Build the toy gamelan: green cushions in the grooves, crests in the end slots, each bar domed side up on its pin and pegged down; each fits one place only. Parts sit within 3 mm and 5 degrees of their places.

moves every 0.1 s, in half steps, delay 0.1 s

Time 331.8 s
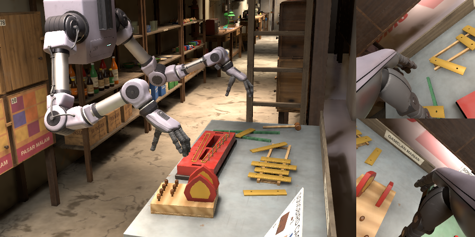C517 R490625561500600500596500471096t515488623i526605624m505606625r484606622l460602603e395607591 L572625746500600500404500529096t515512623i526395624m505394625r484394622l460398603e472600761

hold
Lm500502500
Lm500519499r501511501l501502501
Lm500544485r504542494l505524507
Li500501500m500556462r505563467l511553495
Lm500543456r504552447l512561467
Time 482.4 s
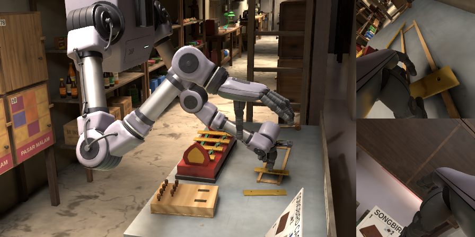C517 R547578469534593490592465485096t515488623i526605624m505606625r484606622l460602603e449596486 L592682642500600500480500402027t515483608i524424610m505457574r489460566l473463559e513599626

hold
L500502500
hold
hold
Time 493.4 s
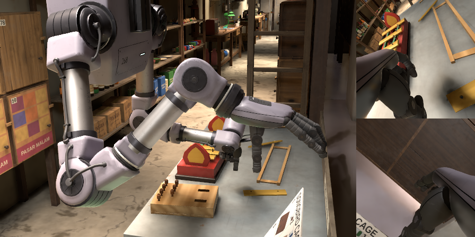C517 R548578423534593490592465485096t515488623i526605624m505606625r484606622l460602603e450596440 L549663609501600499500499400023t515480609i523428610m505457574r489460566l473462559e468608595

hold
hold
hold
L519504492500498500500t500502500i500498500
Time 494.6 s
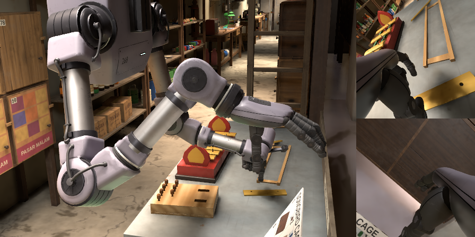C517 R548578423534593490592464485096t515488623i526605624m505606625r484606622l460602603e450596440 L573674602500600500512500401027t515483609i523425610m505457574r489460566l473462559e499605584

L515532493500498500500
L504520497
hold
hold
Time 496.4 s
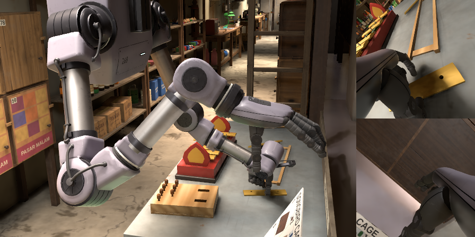C517 R548578423534593490592464485096t515488623i526605624m505606625r484606622l460602603e450596440 L576686601500600500513500401027t515483609i523425610m505457574r489460566l473462559e506602582

hold
L500500500
hold
Lt501496500i500502500
Lt500493500i499505500
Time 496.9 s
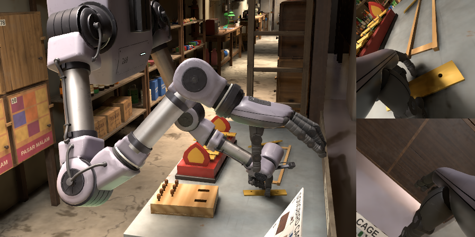C517 R548578423534593490592465485096t515488623i526605624m505606625r484606622l460602603e450596440 L576687601500600500513500401027t515482609i523425610m505457574r489460566l473462559e506602582

hold
Lt500499500i500505500
Lt500502500i499505500
Lt501498499i500505498m500500499
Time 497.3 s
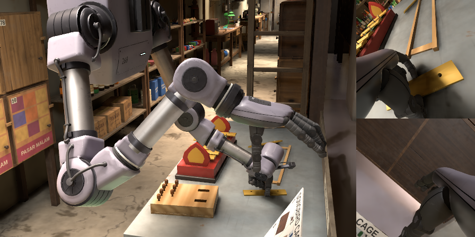C517 R548578423534593490592465485096t515488623i526605624m505606625r484606622l460602603e450596440 L576687601500600500513500401021t515480609i523430610m505457574r489460566l473462559e506602582

Lt501496499i500503498m500500498r500500499l500500499
Lt501493498i500504498r500500498l500500498
Lm500500498
Lt501493498i500506498m500500498r500500498
Li500507498m500500498l500500499
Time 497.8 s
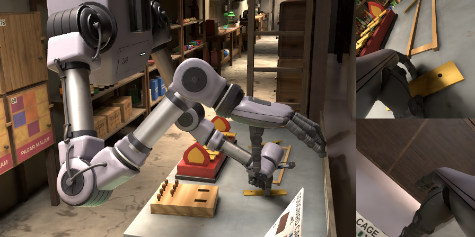C517 R548578423534593490592465485096t515488623i526605624m505606625r484606622l460602603e450596440 L576687601500600500513500401020t515479609i523431610m505456571r489460563l473462557e506602582

hold
Lt501491498i500508498m500500499r500500499l500499499
L500500500
Lt501490497i499509496m500500499r500499499l500499499
hold
Lt501488496i499511495m500500499r500499499l500500499
hold
Lt501487496i499512495m500500499r500500499l500500499
hold
Lt501485495i499513494m500500499r500500499
hold
Lt502484495i499515494m500500499r500500499l500500499
hold
Lt502482494i499516493m500500499r500500499
hold
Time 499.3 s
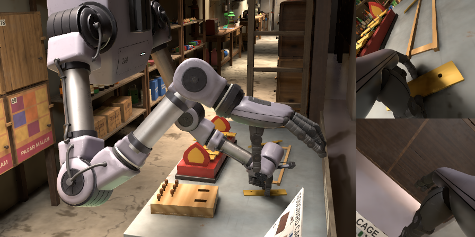C517 R548578423534593490592465485096t515488623i526605624m505606625r484606622l460602603e450596440 L576687601500600500513500401020t515479609i523431610m505456567r488459559l473461554e506602582

Lt502481493i499517492m500499499
L500498500
L500478500t502480493i499518491m500500499r500500499l500499499
L500454502t502479492i498519490m500500499
L497424507
L490408514500502500500t503478491i498520489r500499499
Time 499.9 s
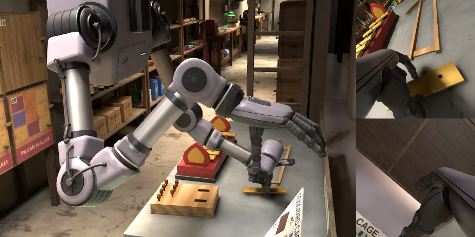C517 R548578423534593490592465485096t515488623i526605624m505606625r484606622l460602603e450596440 L576683601500600500513500401020t514479609i523431610m505456566r488459559l472461553e504604583

L471410532500506500500
L453424553500510500500t503477490i498521488m500500499l500500499
L437442568500514500500
L436458571500514500500t503476489i498522487
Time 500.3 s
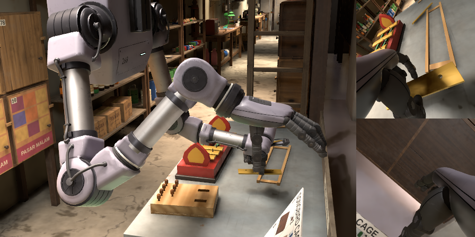C517 R548578423534593490592465485096t515488623i526605624m505606625r484606622l460602603e450596440 L568664609500600500508500400020t514479609i523431610m505456565r488458558l472460553e487608594

L443472563500514500500t504475489i498523487m500500499r500500499
L456482549500510500500
L474490527t505474489i498524486
hold
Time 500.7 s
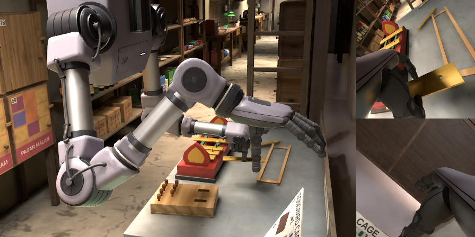C517 R548578423534593490592465485096t515488623i526605624m505606625r484606622l460602603e450596440 L558659620501600499500499400020t514478609i523431611m505456564r488458557l472460552e476608605

Lt505473488i498525485m500499499l500500499
L502498500502500502500t504472486i498525484
hold
L500498500500500500500
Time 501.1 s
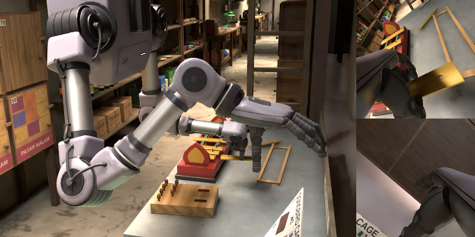C517 R548578423534593490592465485096t515488623i526605624m505606625r484606622l460602603e450596440 L557659621500600500499500400021t514478610i523431611m505455563r488458557l472460551e475607606

hold
Lt505471486i498526484m500500499r500499499l500499500
B499501500
B496507500
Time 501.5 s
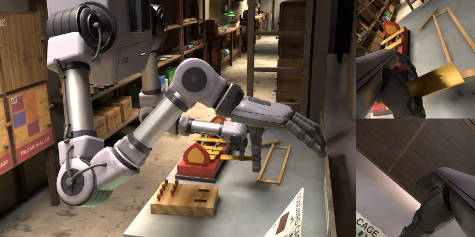C517 R548578423534593490592465485096t515488623i526605624m505606625r484606622l460602603e450596440 L557659621500600500499500400020t514478610i523431611m505455563r488457556l472460551e475607606

L500496502 B491519500
B484532500
B478543500
B473551500
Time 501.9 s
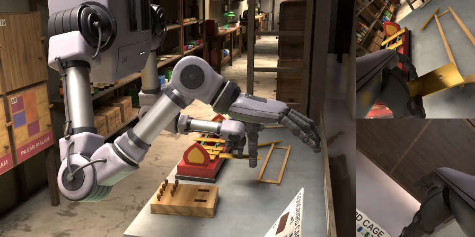C517 R547577430534593490592464485096t515488623i526605624m505606625r484606622l460602603e449596448 L556659628500600500499500400020t514478610i523431611m505455562r488457556l472460551e474607614

B472554500
B471555500
B474551500
B478543499
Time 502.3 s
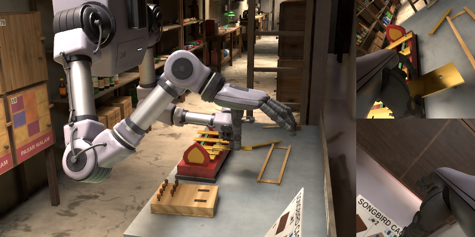C517 R542578458534593490592465485096t515488623i526605624m505606625r484606622l460602603e443596478 L551658656500600500499500400020t514478610i523431611m505455562r488457556l472460551e469607644

B484531499
B491518500
hold
hold
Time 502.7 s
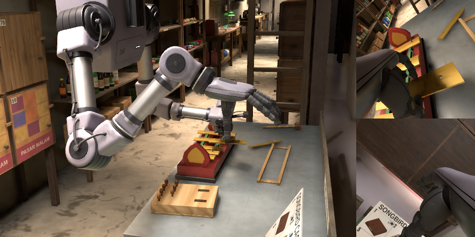C517 R540578472534593490592465485096t515488623i526605624m505606625r484606622l460602603e442596488 L548658669500600500499500400020t514478610i523431611m505455562r488457556l472460551e467607654

hold
hold
hold
hold
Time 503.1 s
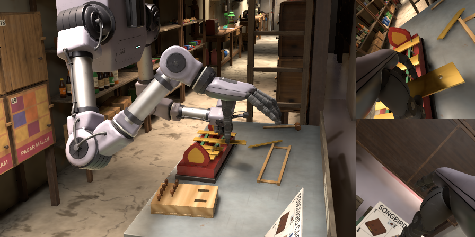C517 R540578471534593490592465485096t515488623i526605624m505606625r484606622l460602603e442596488 L549659668500600500499500400020t514478610i523431611m505455562r488457556l472460551e467607654

hold
L485494517500504500500
L468490536500508500500
L449490556500510500500
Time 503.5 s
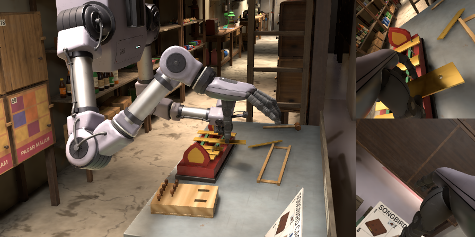C517 R540577471534593490592464485096t515488623i526605624m505606625r484606622l460602603e442596488 L547658670500600500497500400020t514478610i523431611m505455562r488457556l472460551e463606658

L441492564500512500500
L439498566500512500500
L443504563500512500500
L460510546500510500500
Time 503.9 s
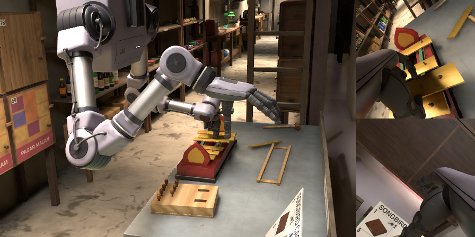C517 R540578471534593490592465485096t515488623i526605624m505606625r484606622l460602603e442596488 L534658683500600500489500401020t514478610i523431611m505455562r488457556l472460551e450598676

L475512529500506500500
L490508512t506471485
hold
hold
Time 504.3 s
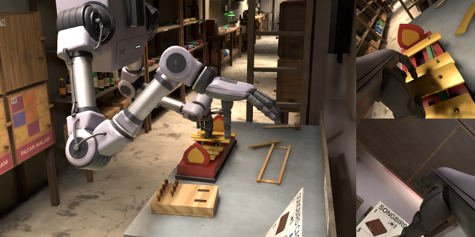C517 R540578471534593490592465485096t515488623i526605624m505606625r484606622l460602603e442596488 L530660689500600500485500401020t514478610i523431611m505455562r488457556l472460551e447595681

hold
hold
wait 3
L502506500
L504512501500500498500
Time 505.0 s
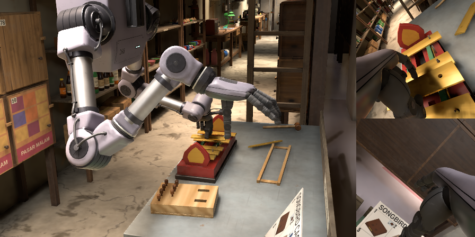C517 R540578471534593490592465485096t515488623i526605624m505606625r484606622l460602603e442596488 L530661689500600500485500401020t515478610i523431611m505455562r488457556l472460551e447595680

L502512502
L500508502
L500506500
L502504498
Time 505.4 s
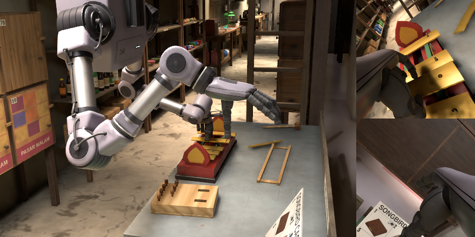C517 R540578471534593490592465485096t515488623i526605624m505606625r484606622l460602603e442596488 L530663689501600500485500401020t515478610i523431611m505455562r488457556l472460551e447596679

L502502500
L502500502
L501500504
L501500504
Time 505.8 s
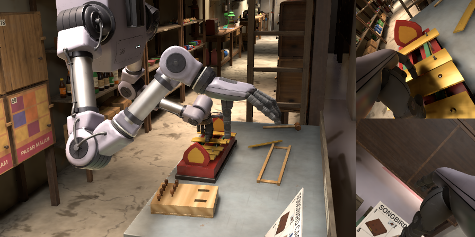C517 R540578471534593490592465485096t515488623i526605624m505606625r484606622l460602603e442596488 L530664689501600500485500401020t515478610i523431611m505455562r488457556l472460551e447596678

L498502502
L498502500
L500506498
L502508500
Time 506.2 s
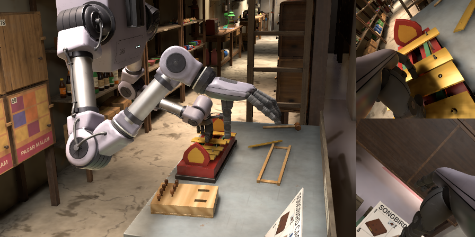C517 R540578471534593490592465485096t515488623i526605624m505606625r484606622l460602603e442596488 L530665689501600500485500401020t515478610i523431611m505455562r488457556l472460551e447596678

L502508500
L500508500
L500506500
L502504500
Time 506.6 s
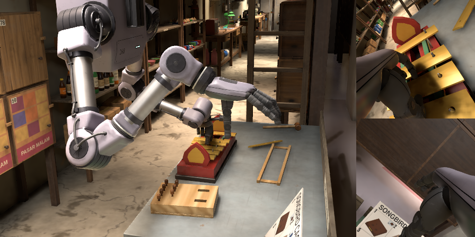C517 R540578471534593490592465485096t515488623i526605624m505606625r484606622l460602603e442596488 L530668689501600500485500401020t515478610i523431611m505455562r488457556l472460551e448597677

L502500502
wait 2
L500502500t503484494i499515494
Lt499500500i500501500
L500502500t500501500i500499500
hold
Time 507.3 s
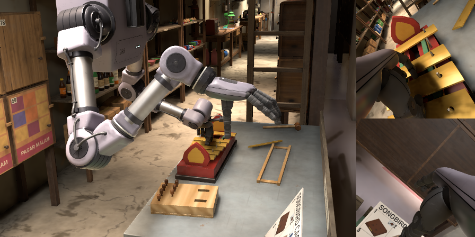C517 R540578471534593490592465485096t515488623i526605624m505606625r484606622l460602603e442596488 L530668689501600500485500401021t515479610i523430611m505455562r488457556l472460551e448597676

Lt500502500i500498500
Li500498500
Lt500504500i500497500
hold
L500492500500502500500t500504500
L502474500500504500500
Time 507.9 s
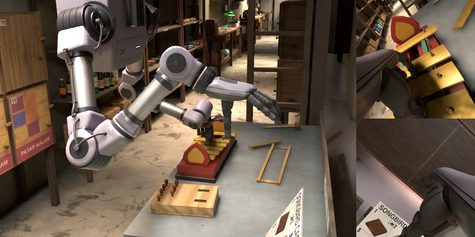C517 R540578471534593490592465485096t515488623i526605624m505606625r484606622l460602603e442596488 L530668689501600500485500401026t515482609i523427611m505455562r488457556l472460551e448597677

L508462499500512500500t501500500i500499500m500501502r500501502l500501502
L516466497500522500500t501498500i500500499m500502507r500502505l500501504
L522476496500532500500t501497499m500502507r500503507l500501504
L528482495500536500500i500501499m500501507r500502507l500501504
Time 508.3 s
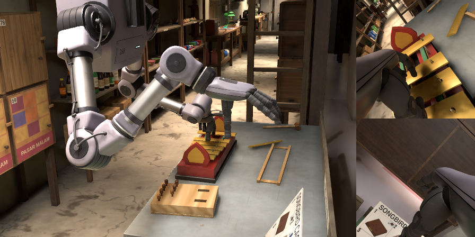C517 R540578471534593490592465485096t515488623i526605624m505606625r484606622l460602603e442596488 L533661688501600500471500404025t515482609i523427610m505457568r488459560l472461555e447594682

L528486495500538500500m500500505r500501505l500501504
L528490495500540500500t500499500m500499504l500501503
L528492495500538500500l500501503
L530492495500538500500r500500501
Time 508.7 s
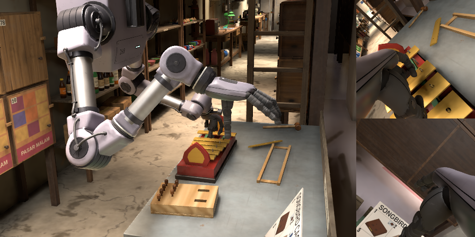C517 R540578471534593490592465485096t515488623i526605624m505606625r484606622l460602603e442596488 L538659687500600500448500414023t516480608i523427610m505457573r489460565l473462558e447592685

L528494495500538500500m500500501
L526496495500538500500
L526496495500538498500
L528496495500538498500
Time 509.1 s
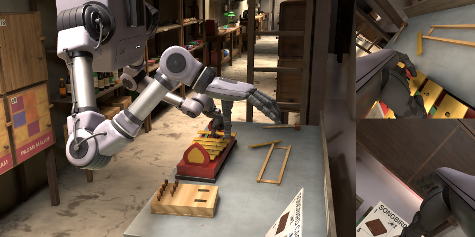C517 R540578471534593490592465485096t515488623i526605624m505606625r484606622l460602603e442596488 L545658686500600500424500435023t516480609i523427610m505456574r489460566l473462560e449588692

L528496497500538500500
L528498495500538500500
L528498495500538500500
L526500495500536500500
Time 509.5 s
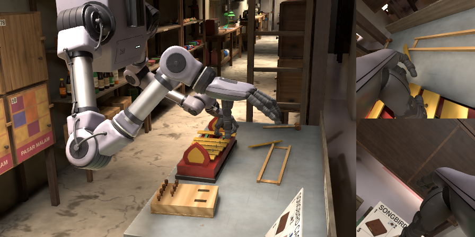C517 R540578471534593490592465485096t515488623i526605624m505606625r484606622l460602603e442596488 L551657685500600500409500458023t516480609i523427610m505456574r489460566l473462560e453584697

L524498498498532500500
L524498496498530498500
L518498497500524498500
L508500499
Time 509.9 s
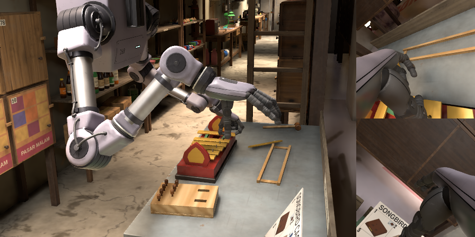C517 R540578471534593490592465485096t515488623i526605624m505606625r484606622l460602603e442596488 L555657685500600500402500478023t516480609i523427610m505456574r489460566l473462560e456582700

L502500500
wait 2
Lt500500501i500499502
Lt499505508i500493510
Lt499516514i501481515
Lt500527513i502475512
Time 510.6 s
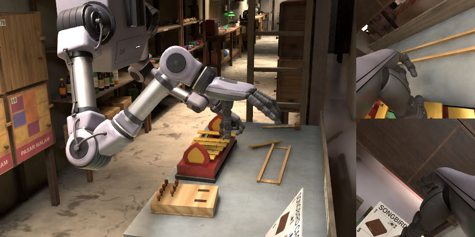C517 R540578471534593490592465485096t515488623i526605624m505606625r484606622l460602603e442596488 L556657684501600500402501479025t515481611i523425613m505456574r489460566l473462560e456582700

Lt501526507i502479505
Lt501516501i501489501
Lt500507499i500494499
hold
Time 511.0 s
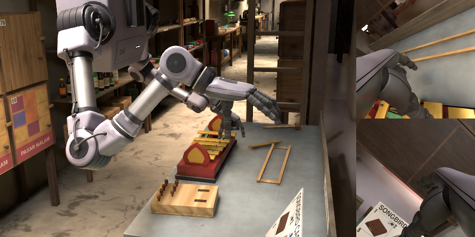C517 R540578471534593490592465485096t515488623i526605624m505606625r484606622l460602603e442596488 L556657684501600500402501479068t515510624i526397625m505456574r489460566l473462560e456582700

hold
Lt500501500
B501502500
B502511500
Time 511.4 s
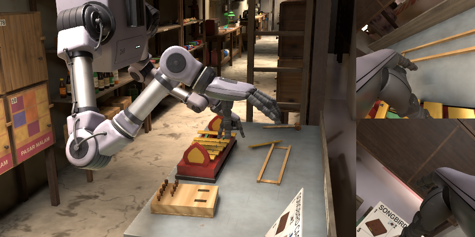C517 R540578471534593490592465485096t515488623i526605624m505606625r484606622l460602603e442596488 L556657684501600500402501479069t515512623i525399626m505456574r489460566l473462560e457582700

B504525500
B506540500
B507551500
B508559500
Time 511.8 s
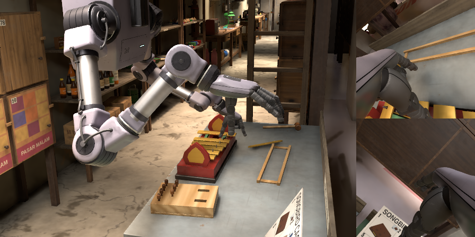C517 R545577481534593490592465485096t515488623i526605624m505606625r484606622l460602603e448596501 L561657695501600500402501479069t515512623i525399626m505456574r489460566l473462560e463582714

B509562500
B509562500
B509558500
B508551500
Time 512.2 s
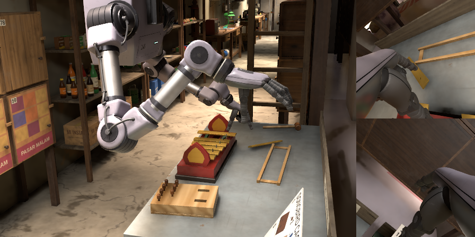C517 R557578505534593490592464485096t515488623i526605624m505606625r484606622l460602603e460596525 L572657719501600500402501479069t515512623i525399626m505456574r489460566l473462560e475582737

B506540500
B504527500
B502513500
hold
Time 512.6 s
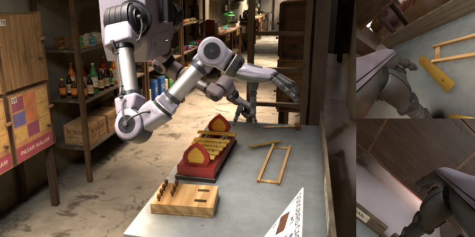C517 R564578519534593490592465485096t515488623i526605624m505606625r484606622l460602603e466596536 L579657733501600500402501479069t515512623i525399626m505456574r489460566l473462560e480582748

hold
hold
hold
hold
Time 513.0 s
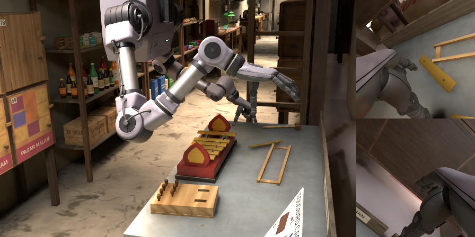C517 R563578519534593490592465485096t515488623i526605624m505606625r484606622l460602603e465596536 L579657732501600500402501479069t515512623i525399626m505456574r489460566l473462560e480582748

hold
L508502499500512500500t500497501i500501500
L518504497500524500500t500493502i500504500
L524504498500532500500t500490501i500506499
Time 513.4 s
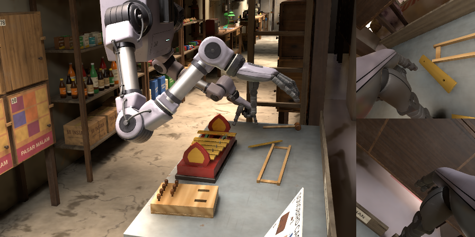C517 R563578519534593490592465485096t515488623i526605624m505606625r484606622l460602603e465596536 L580657732501600500401501485067t515511623i525402627m505456574r489460566l473462560e482581748

L524504498500534500500t500489501i500505499
L526504495500534500500t500490499
L528506495500536500500t500490499i500504499
L528508495500538500500t499490500i499507500
